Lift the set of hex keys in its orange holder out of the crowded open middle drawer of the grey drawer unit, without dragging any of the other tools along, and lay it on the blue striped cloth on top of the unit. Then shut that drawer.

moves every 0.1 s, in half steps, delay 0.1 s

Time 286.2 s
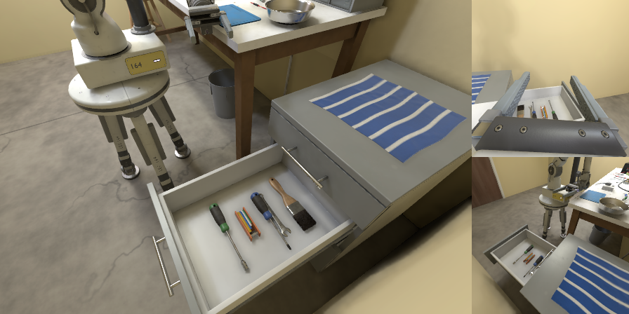C549 R486550391523508403403503477080e448463451

hold
R496500487
R492498465502500501491
R491502440505498503500
R491508419509496504500
R498520405516494506500
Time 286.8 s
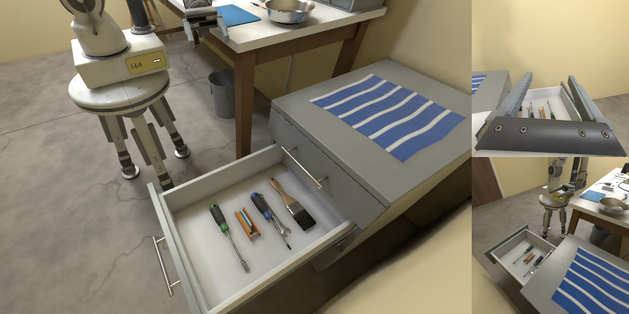C549 R485550382524510403403502476071e447462447

R507532400524490510494
R516546404529488513500
R522558408533488513500
R527570419533488513500
R531578427533488513493
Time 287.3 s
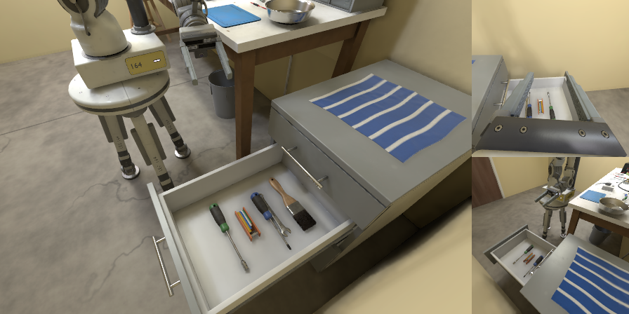C549 R488562357530535411405500468065e445459431

R534586436533486513500
R532590443533486513500
R532596451533488513500
R532602458533488513500e536546431
R527602465528488511500e536554431
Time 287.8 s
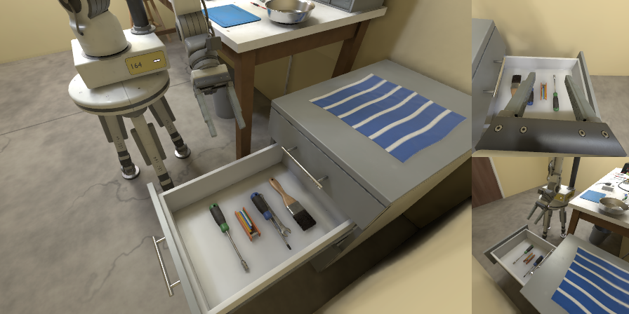C549 R497585342532563429409499458058e453466414

R524604468523490508500
R523604472514494506500
R520604476507498502500
R517606480504498501500
R513608482
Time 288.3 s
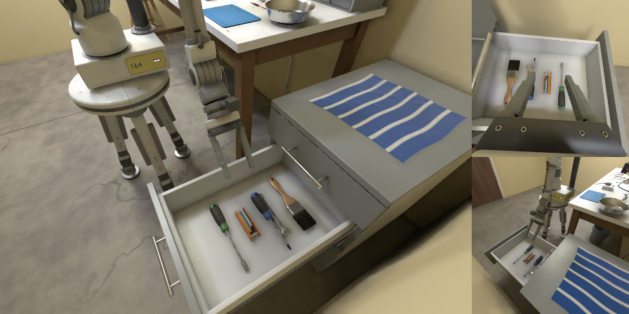C549 R503613334532574441412500453058e464484397

R513606486e538598466
R510604491e534598474
R507596494
R503584497
R502564499
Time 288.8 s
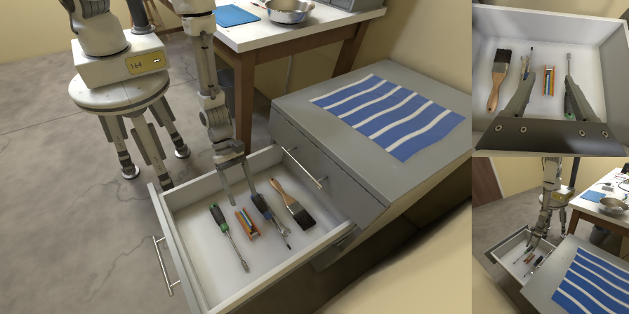C549 R505640331532575442412500452058e472508387

R500548500
R500528500
hold
hold
R501502498
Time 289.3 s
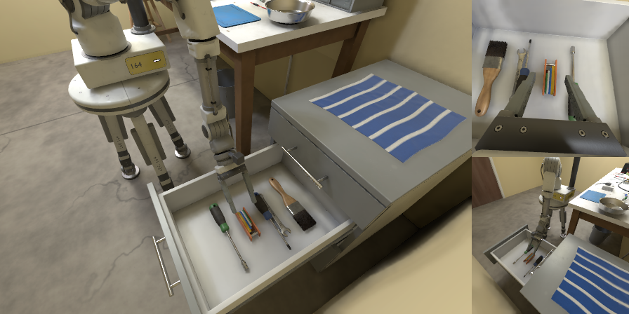C549 R506649331532575442412500452058e474519385

R504516493
R508532483
R512548476
R515554473
R510558478500498500500
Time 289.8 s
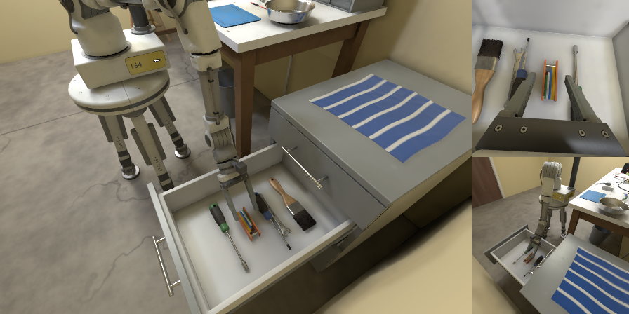C549 R508657327532575442412500452058e474525383

R506552486
R504542493
R503528497
R502516499
hold
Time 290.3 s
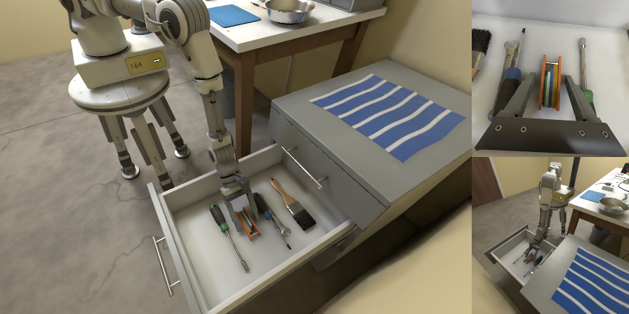C549 R509668324532575442413500451058e473538381

hold
R500500500500500500460
R500500500500500500460
R500500500500500500460
R498500501500500500460
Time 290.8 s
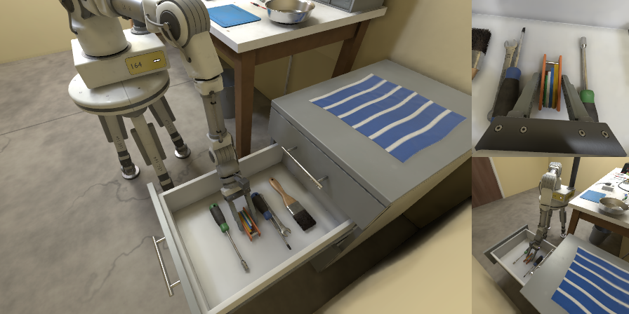C549 R509668324532575442413500451036e473539381

R500500500500500500490
R500500500500500500490
R500500500500500500490
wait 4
R500478500
R500452500
R499422504e505426511
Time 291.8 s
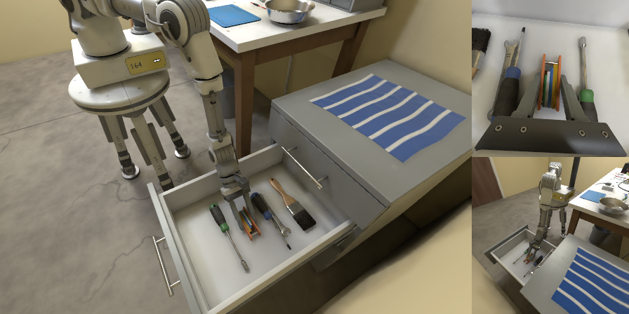C549 R509667324532575442413500451036e473537381

R497408511
R509396518
R523396521
R538398524
R545400525
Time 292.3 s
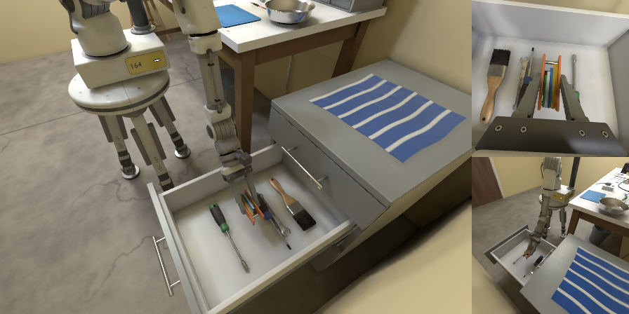C549 R511643328533575442413500451036e474514386

R549400525e509430574
R549402525498498499500e506436577
R551402525495494497500
R551400525495490497500
R555404526493484496500
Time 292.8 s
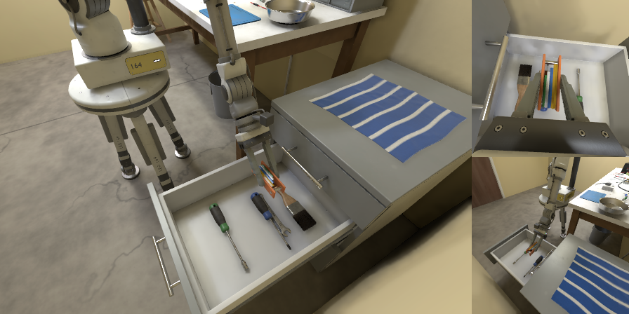C549 R523617334534573442414500450036e474496404

R561406530490480495500
R568414535492476494500
R574418541492472494500
R582432545494470493500
R588440552496470495500
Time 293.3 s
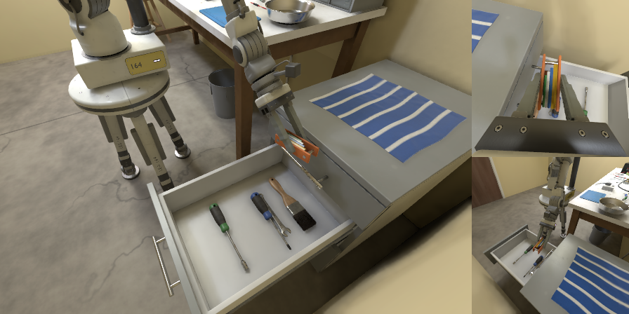C549 R540593343548568445425500434036e469483412

R590456553499472498500e496494501
R594466560501470502500e505506503
R594480560503470503500
R595486564504470505500
R595492564505472509500
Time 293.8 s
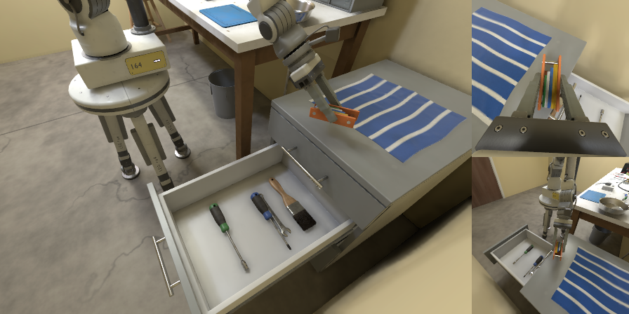C549 R564583358562568459445500416036e469482414

R593498563505476509500
R594504560504480507500
R589512558504484505500
R579516550503490503500
R566516541
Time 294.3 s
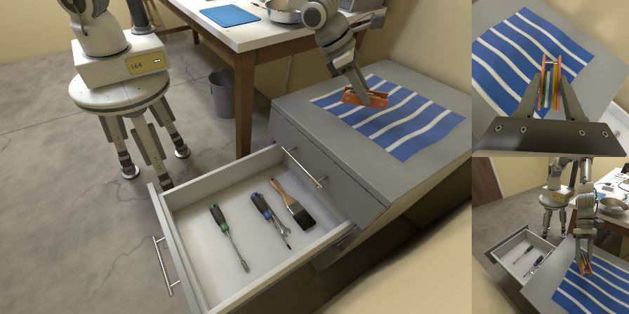C549 R588583374563574476464500407036e479498423

R549514532
R534512524
R518504512
hold
hold
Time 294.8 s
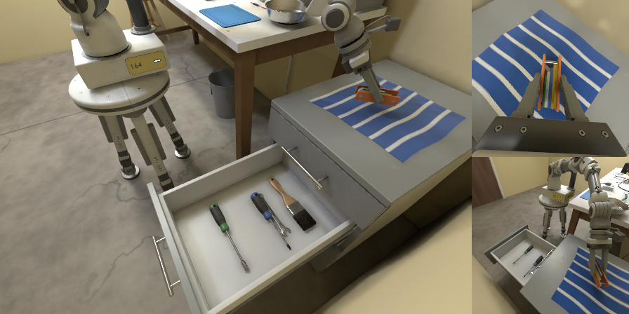C549 R600587382563574477465500406036e485513427

hold
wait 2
R499498498
R501498498
R501498498
hold
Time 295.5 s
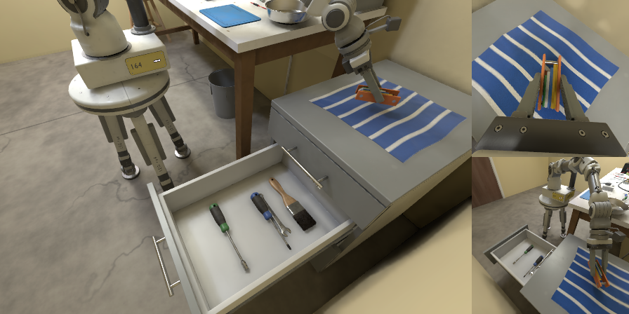C549 R600587382563574477465501406036e485513427

hold
hold
R500512500
R500524500
R498534501
R501530502
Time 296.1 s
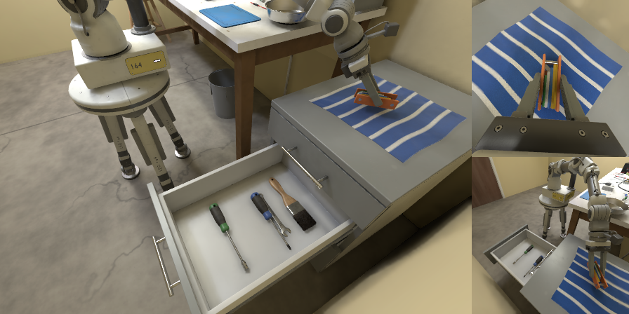C549 R600590382563574477465500406036e485514426

R500526500
R500520500
hold
R500502500
hold
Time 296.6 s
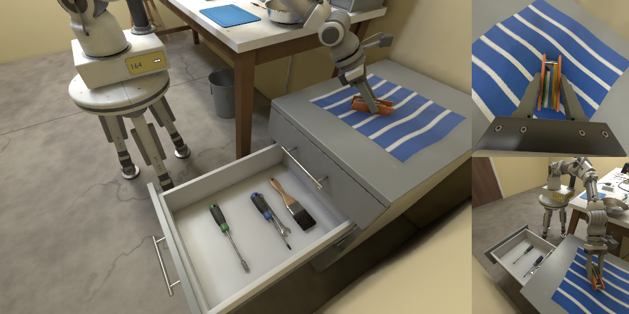C549 R600595382563574477465501406036e486518426

hold
R500500500498500501526
hold
hold
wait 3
R496490501
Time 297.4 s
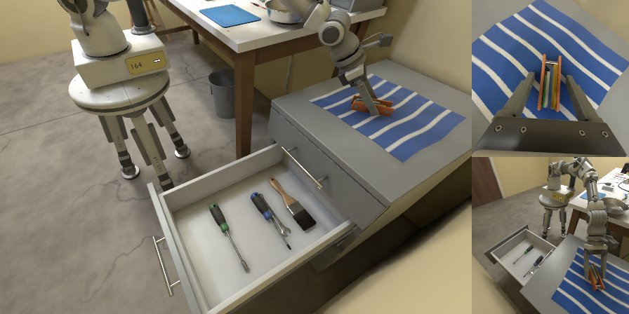C549 R600595382563574476465500406062e486518426

R490472503
R482452503
R469442501
R455442494
R445454489
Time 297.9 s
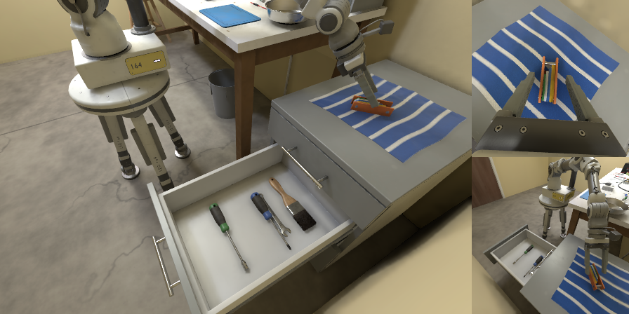C549 R596587382563574476465500406062e483508428

R444470485
R451480487
R466486491
hold
hold
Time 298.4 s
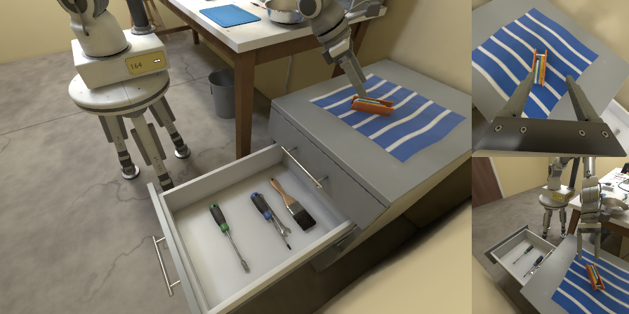C549 R584579379563574476465500406062e476491427

R499502498
hold
R490502493502500499500
R470506482
R444514464506502500494
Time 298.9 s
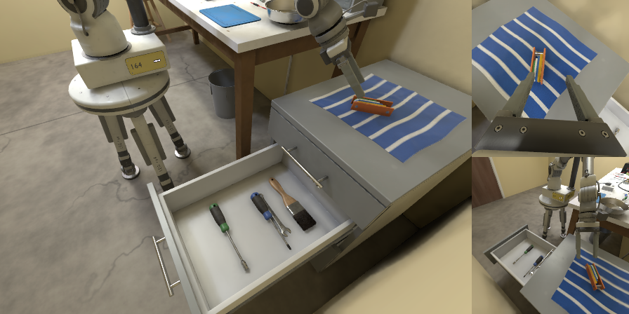C549 R582579378563574477465500406062e475490426

R425520455513506501500
R412524448521510500500
R411524451527512499500
R411524451532514497500e426478373
R413524452534516496500e422492373
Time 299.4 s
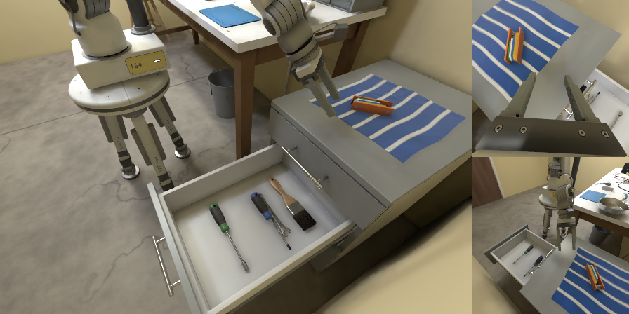C549 R561584366562577484458515411056e464480404

R416524453536516496496e416502381
R416524455536516496500e415514391
R415524451538516493500e408520397
R417522451535516490500
R417524451534518488500
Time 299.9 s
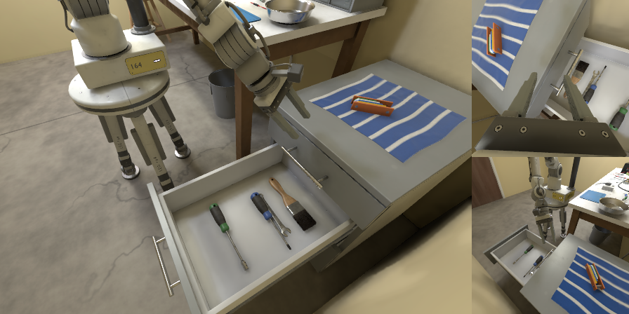C549 R539591353565576500447544428052e442481373

R415524451534518488500
R417524451532518487495
R417524449531520485500
R414526448530520487500
R411526444526518488500
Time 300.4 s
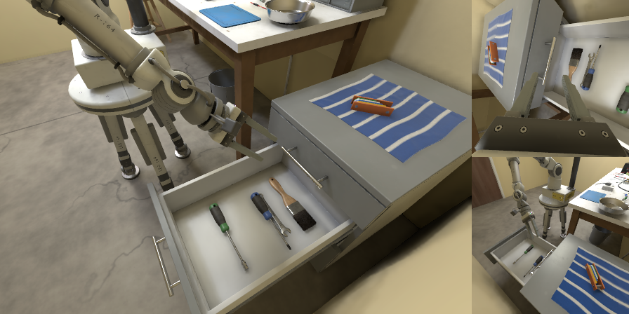C549 R517597340574567509444569454047e414493352

R409528443518514491500
R407530444512512492500e422534483
R407530444505508494494e430530489
R406530442499506498500e438522495
R409530443498504499500e448518498
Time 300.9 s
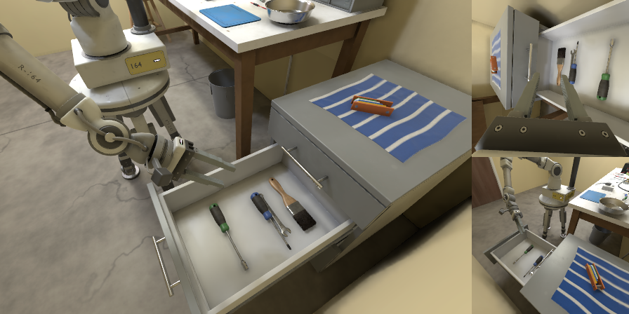C549 R493604325580560508445577469041e392502346

R406530440498504499500
R404532442498504499500
R406530442496504499500
R404530440496506499495
R409530443498504499500
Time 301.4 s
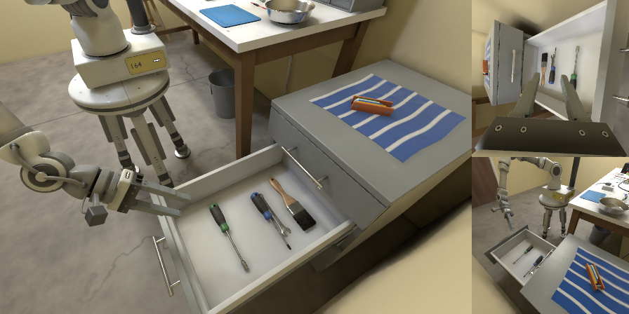C549 R468612309581559503445577469040e380507346

R406532442498504499500e460540499
R409534443e464546498
R414548448498502499500e474556495
R432568457498502499500
R454588471
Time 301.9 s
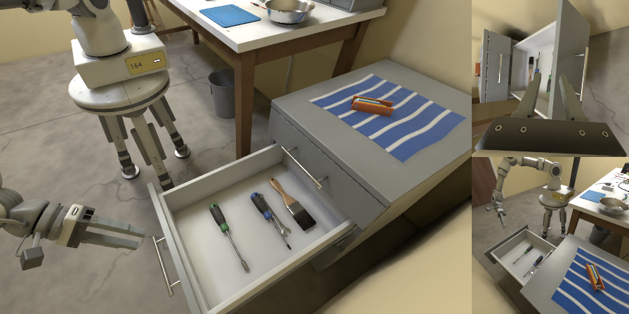C549 R445623295581558500445577469036e371518346

R480604487
R504610499
R518608505e522596498
R532590503e527586501
R542566500e532564501
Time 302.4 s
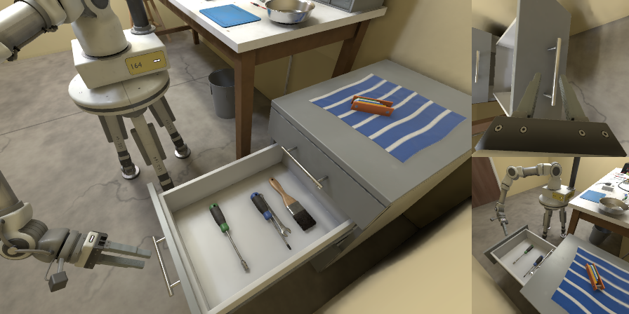C549 R443649293582558499445578469036e374543343

R546546499e534546501
R537530500
R525518499
R510508499
hold
